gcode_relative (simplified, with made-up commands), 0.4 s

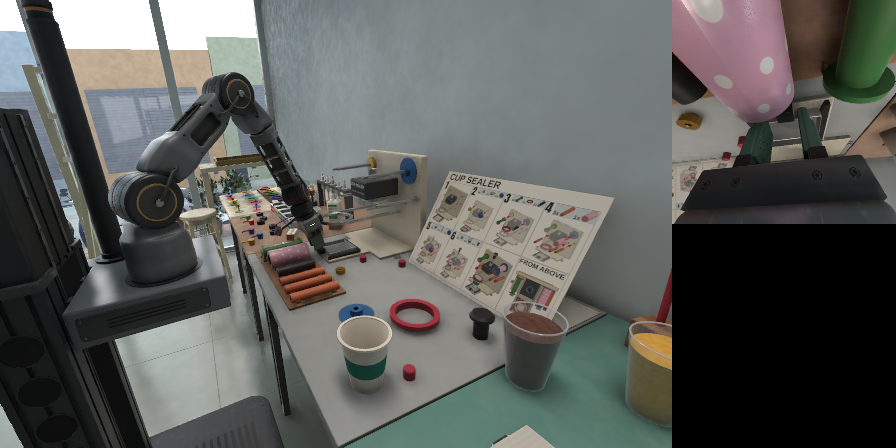R 496 174 55, 29 -1 -96, 2 100 -1, 33. Base. Camera 151 -766 452, 39 87 -32, 90 -43 -7

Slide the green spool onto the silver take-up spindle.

G91 G1 X-23.7 Y1.1 Z37.3 A-1.4 B1.4 C-0.4 S46.3
